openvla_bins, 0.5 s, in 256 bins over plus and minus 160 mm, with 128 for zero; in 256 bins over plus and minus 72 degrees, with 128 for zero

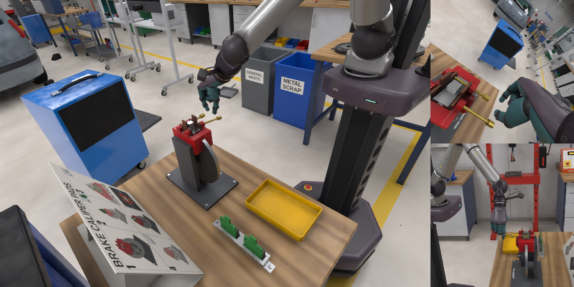R -16 -118 810, 10 79 61, -69 -38 61, 9, tips 15 29 124, 15 64 125, 6 44 74, -10 40 66, -22 39 59. Base. Camera 1450, -10 -79 -61

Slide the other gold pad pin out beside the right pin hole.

111 140 117 127 127 128 25 128 128 128 128 128 128 128 128 128 128 128 128 128 128 128 128 128 128
